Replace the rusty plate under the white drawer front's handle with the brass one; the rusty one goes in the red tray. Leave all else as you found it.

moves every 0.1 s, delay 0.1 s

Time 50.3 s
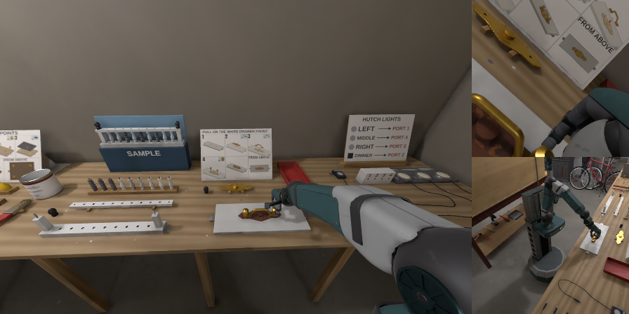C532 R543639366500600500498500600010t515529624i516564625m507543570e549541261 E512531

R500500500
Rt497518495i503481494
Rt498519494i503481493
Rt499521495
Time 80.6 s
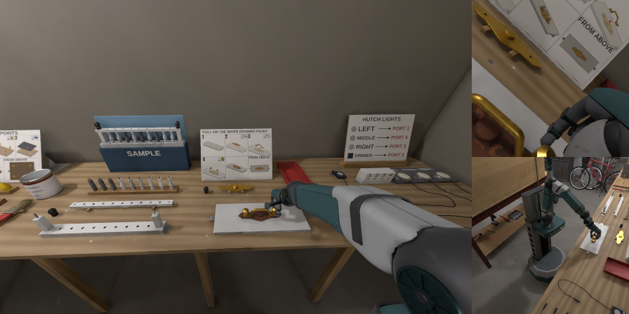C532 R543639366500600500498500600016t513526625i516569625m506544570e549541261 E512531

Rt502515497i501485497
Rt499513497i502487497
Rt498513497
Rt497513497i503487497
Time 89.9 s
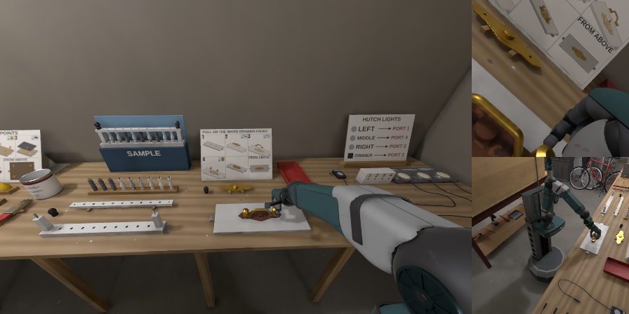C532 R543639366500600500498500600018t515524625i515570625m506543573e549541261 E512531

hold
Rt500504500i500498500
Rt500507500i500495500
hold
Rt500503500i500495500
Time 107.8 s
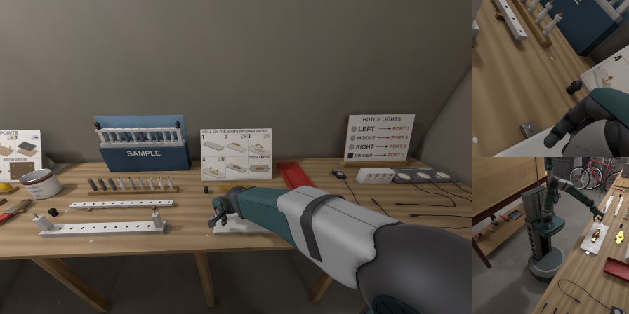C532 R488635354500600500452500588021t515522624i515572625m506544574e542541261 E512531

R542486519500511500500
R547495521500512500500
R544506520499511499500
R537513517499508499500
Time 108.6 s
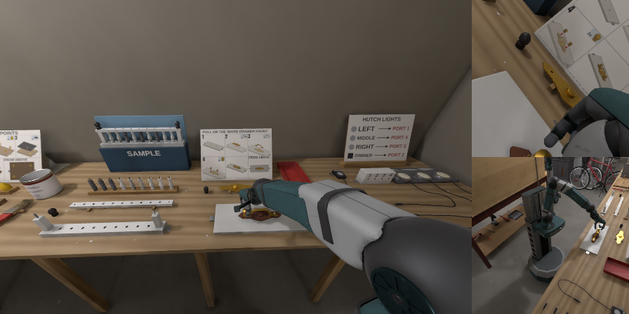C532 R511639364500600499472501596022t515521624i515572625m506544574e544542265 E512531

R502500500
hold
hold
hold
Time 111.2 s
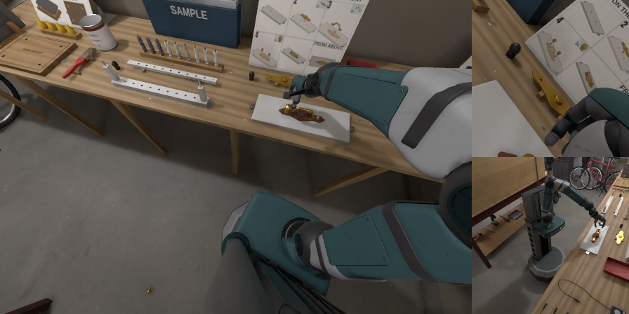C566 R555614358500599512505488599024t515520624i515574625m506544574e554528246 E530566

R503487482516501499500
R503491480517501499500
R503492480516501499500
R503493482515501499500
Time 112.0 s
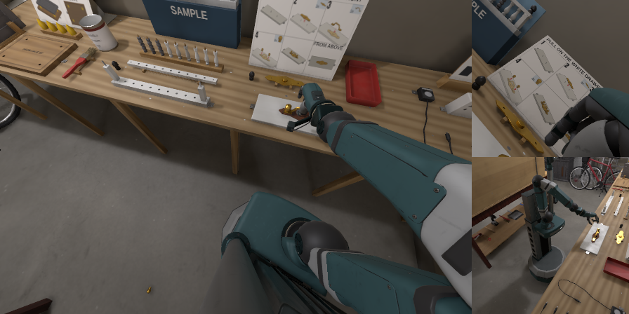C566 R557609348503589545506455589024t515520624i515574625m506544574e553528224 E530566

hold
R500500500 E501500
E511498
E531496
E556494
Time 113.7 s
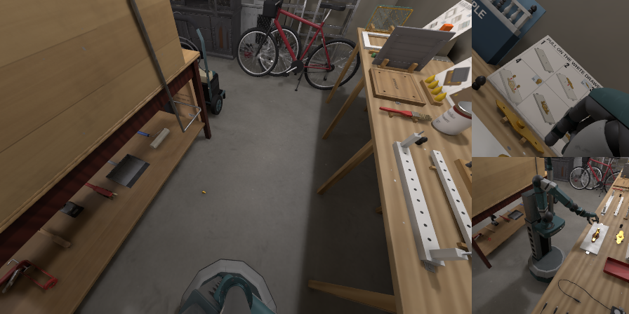C555 R600612149543589487585455474024t515520624i515574625m506544574e480532182 E633554

E582491
E554494
hold
hold
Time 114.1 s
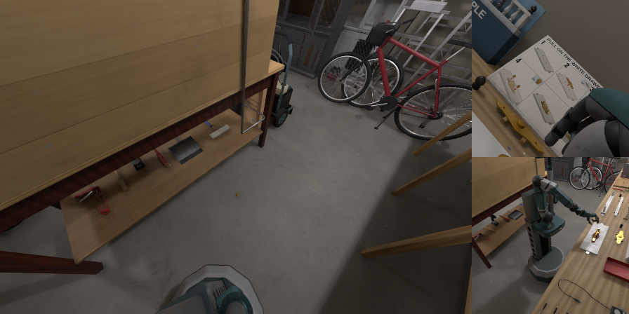C552 R565613119536589472571455445024t515520624i515574625m506544574e464533193 E654552

hold
hold
hold
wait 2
B497500499
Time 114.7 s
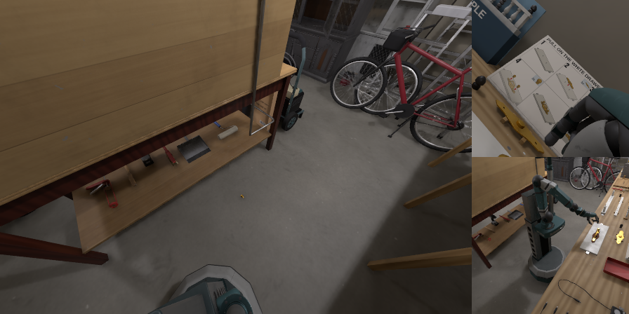C552 R563613118535589472570455444024t515520624i515574625m506544574e464533193 E655552

B489500498
B478500495
B466500493
B456500491
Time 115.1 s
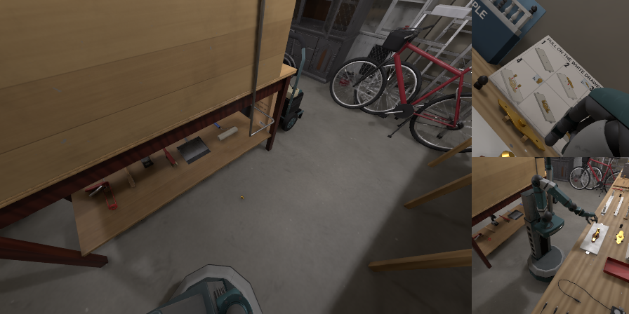C552 R563613119535589472570455444024t515520624i515574625m506544574e463533195 E655552

B448500489
B441501487
B437501486
B435501487
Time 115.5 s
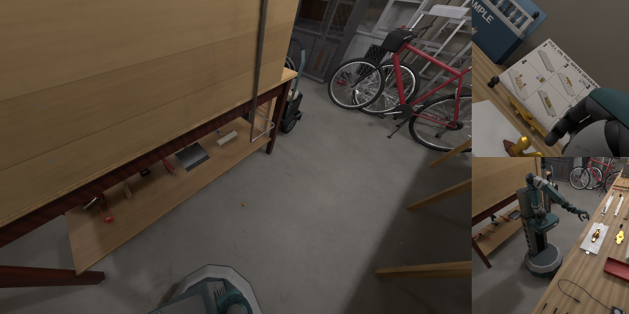C552 R563613118535589472570455444024t515520624i515574625m506544574e462533196 E655552

B435501487
B437501487
B443501488
B450500490
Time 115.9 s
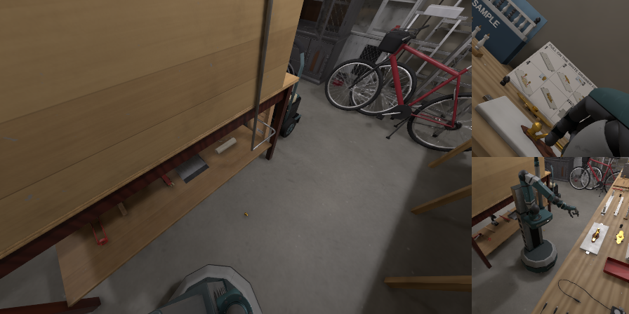C552 R563613118535589472570455444024t515520624i515574625m506544574e463533195 E655552

B459500492
B469500493
B480500495
hold
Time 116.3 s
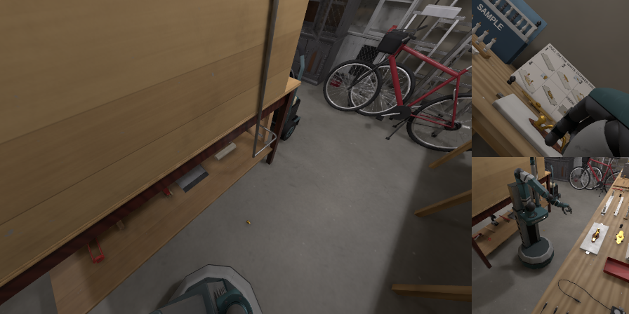C552 R563613118535589472570455444024t515520624i515574625m506544574e464533193 E655552

B499500502
B501500507
B500500514
B500500520
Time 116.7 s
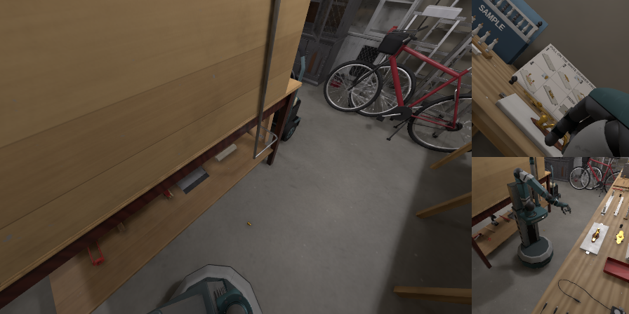C552 R563613118535589472570455444024t515520624i515574625m506544574e464533193 E655552

B500500526
R500500500 B500500531
B500500537
B500500542
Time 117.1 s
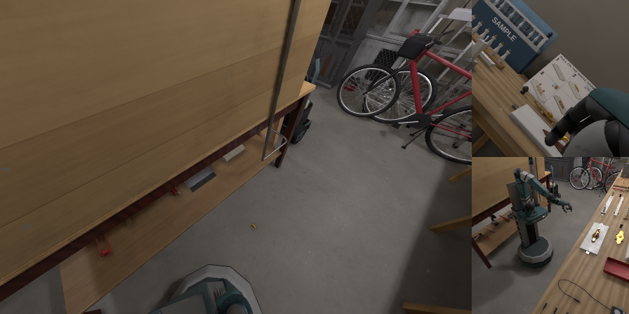C552 R563613118535589472570455444024t515520624i515574625m506544574e464533193 E655552

B500500547
B500500551
B500500556
B500500560
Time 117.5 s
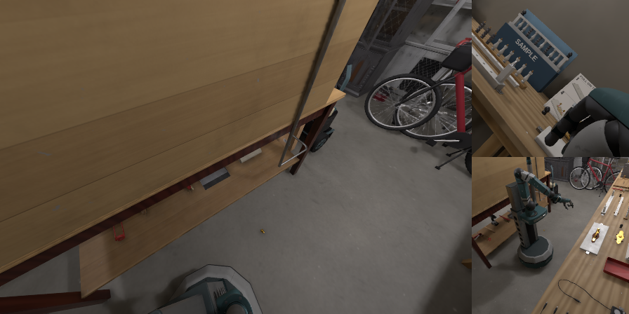C552 R563613118535589472570455444024t515520624i515574625m506544574e464533193 E655552

R501500501 B500500564
B500500568
B500500572
B500500575
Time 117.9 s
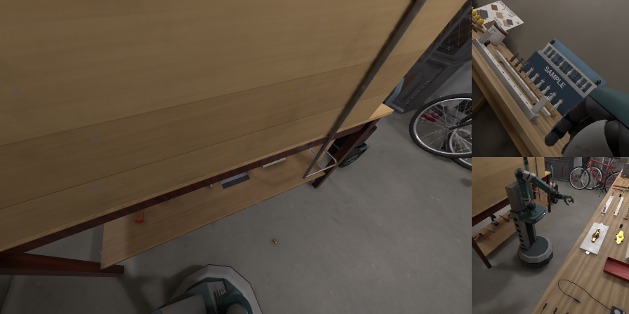C552 R564613119535589472570455445024t515520624i515574625m506544574e464533193 E655552

B500500578
B500500579
B500500581
B500500584
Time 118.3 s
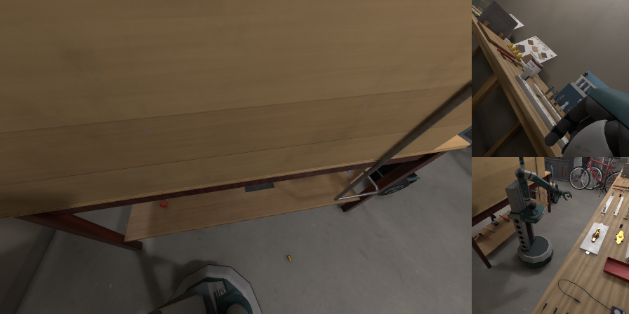C552 R564613119535589472570455445024t515520624i515574625m506544574e464533193 E655552

B500500585
B500500586
B500500586
B500500586
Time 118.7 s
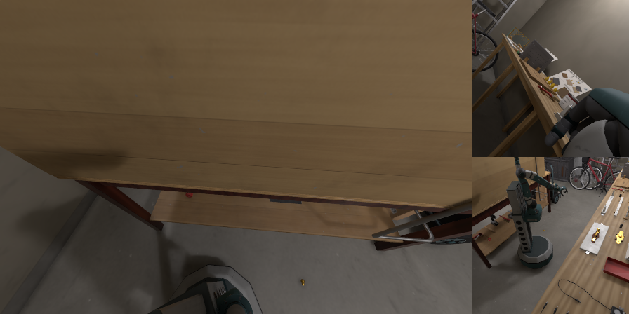C552 R564613119535589472570455445024t515520624i515574625m506544574e464533193 E655552

B500500586
B500500585
B500500584
B500500583
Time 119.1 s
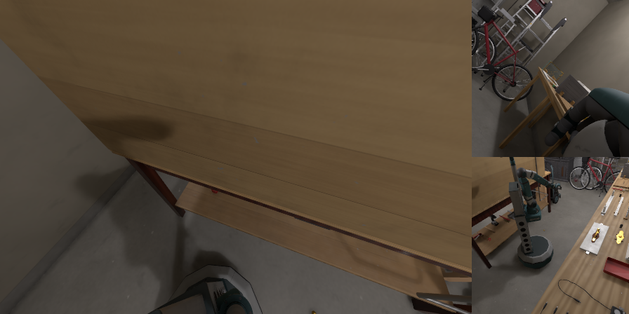C552 R564613119535589472570455445024t515520624i515574625m506544574e464533193 E655552

B500500581
B500500578
B500500575
B500500572
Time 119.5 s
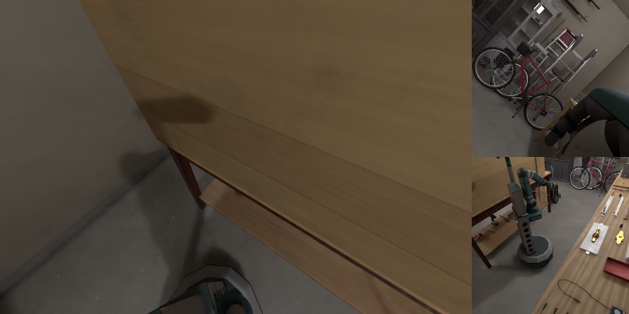C552 R564613119535589472570455445024t515520624i515574625m506544574e464533193 E655552

B500500570
B500500566
B500500562
B500500557
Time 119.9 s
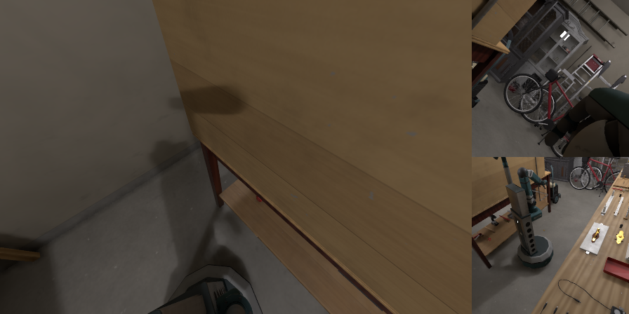C552 R564613119535589472570455445024t515520624i515574625m506544574e464533193 E655552

B500500552
B500500548
B500500543
R499500500 B500500538
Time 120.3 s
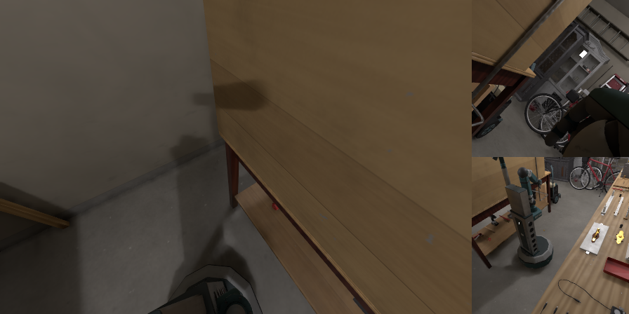C552 R564613119535589472570455445024t515520624i515574625m506544574e464533193 E655552

B500500533
B500500527
B500500521
R500500499 B500500516
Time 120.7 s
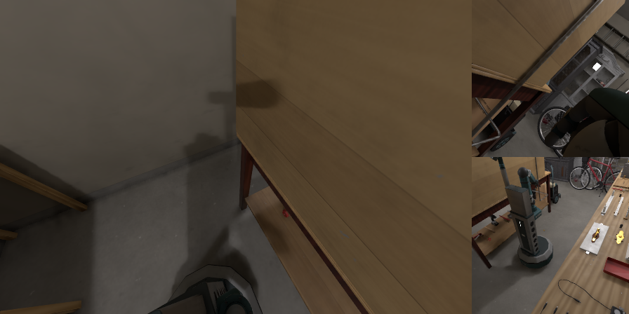C552 R563613119535589472570455444024t515520624i515574625m506544574e464533193 E655552

B500500510
hold
hold
hold
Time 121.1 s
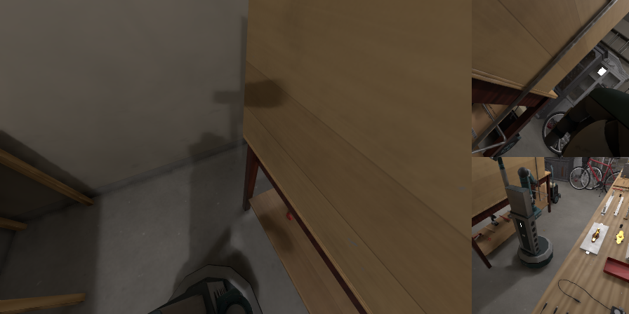C552 R563613118535589472570455444024t515520624i515574625m506544574e464533193 E655552

E496500
E484501
E464502
E441503
E416504
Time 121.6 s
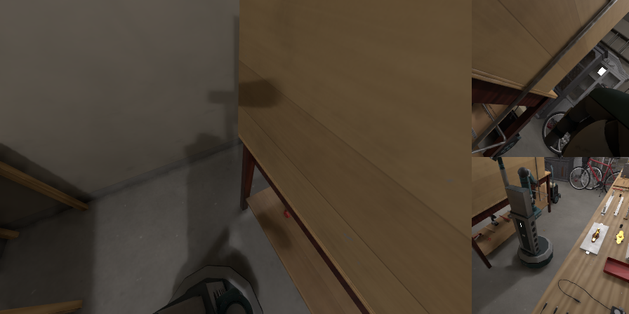C553 R573613124538589475574455451024t515520624i515574625m506544574e467533190 E650552

E393506
E372507
E355508
E340508
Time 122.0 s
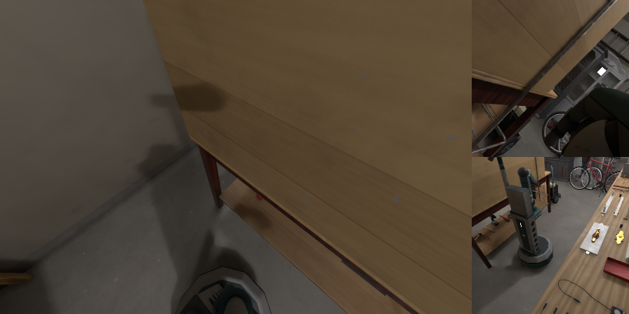C554 R617613178545589498589455497024t515520624i515574625m506544574e493532178 E618554

E329509
E322509
E319510
E320510
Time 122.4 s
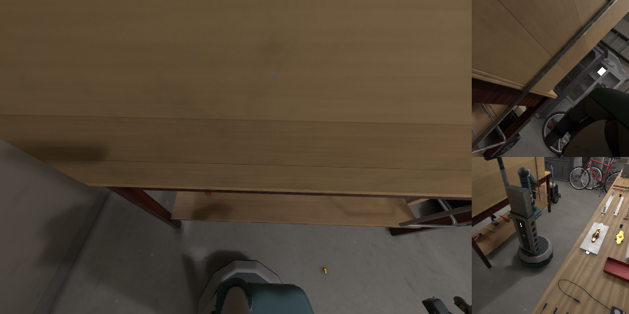C556 R625612260537589526572455552024t515520624i515574625m506544574e526531185 E580556

E326509
E336509
E349508
E365507
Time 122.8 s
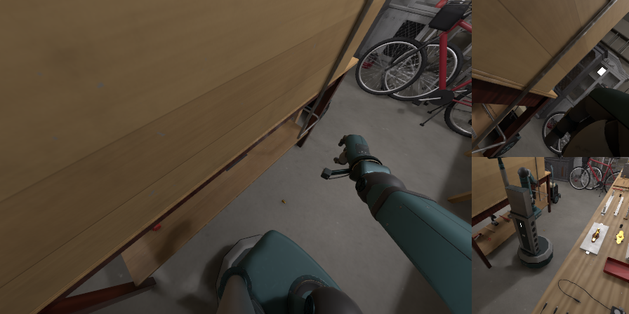C559 R571611338509589544517455588024t515520624i515574625m506544574e551531215 E537558

E385506
E408505
E432504
E458502
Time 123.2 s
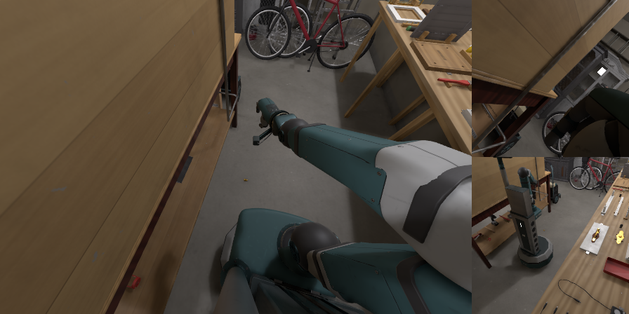C560 R513611359487589543474455585024t515520624i515574625m506544574e553530241 E509560

hold
hold
hold
hold
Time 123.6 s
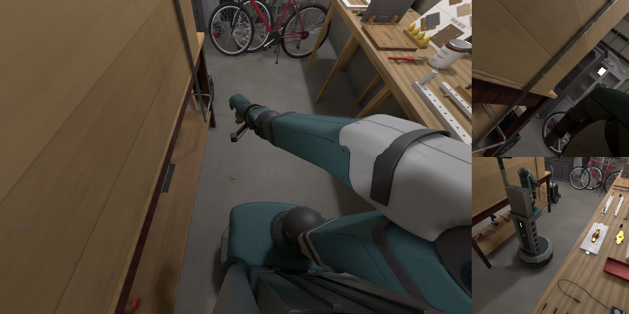C560 R499611359482589542465455582024t515520624i515574625m506544574e551530246 E503560

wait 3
R500502500
R500508500e500508500
R500515500e500517499
R500521500e500521500
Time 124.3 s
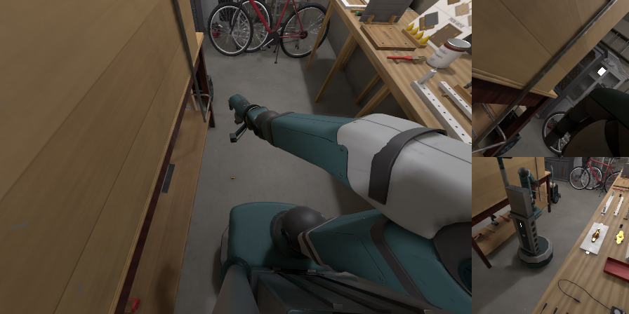C560 R499611359482589542465455582024t515520624i515574625m506544574e551531247 E503560

R500525500e499520503
R500525500e499520503
R500522500e500520501
R500520500e500520500
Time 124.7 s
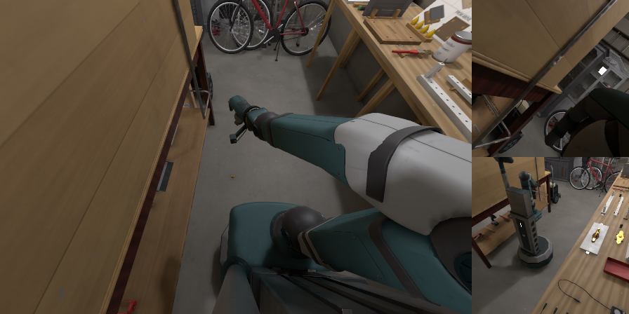C560 R499612359482589542465455582024t515520624i515574625m506544574e551531248 E503560

R500520500e500521500
R500521500e500521500
R500521500e500521500
R500520500e500521499
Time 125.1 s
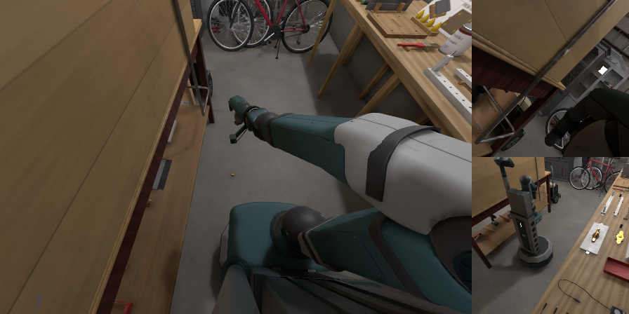C560 R499613359482589542465455582024t515520624i515574625m506544574e551530248 E503560

R500520500e500521499
R500520500e500521499
R500516500e501521497
R500509500e502516495
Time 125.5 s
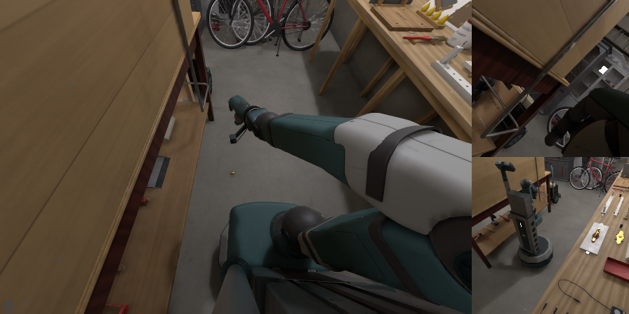C560 R499612359482589541465455582024t515520624i515574625m506544574e551531247 E503560

hold
hold
hold
hold
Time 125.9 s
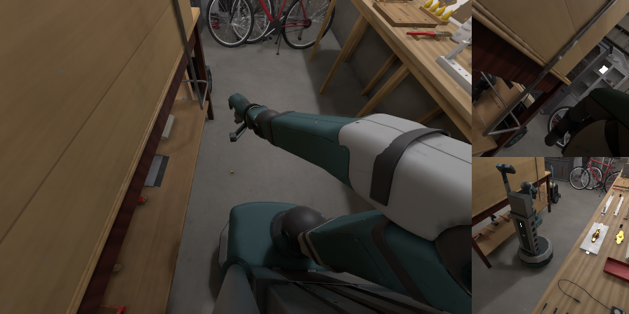C560 R499611359482589542465455582024t515520624i515574625m506544574e551530247 E503560

R499512505t501499500i500501500
R497524511
R495537518500501500500
R495544521
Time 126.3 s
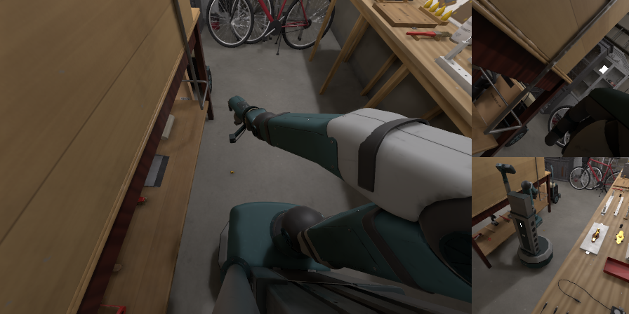C560 R498617363482589542465455582025t515519624i515575625m506544574e547529258 E503560

R495549523501501500500
R494549524
R494549524
R494549523501501501500
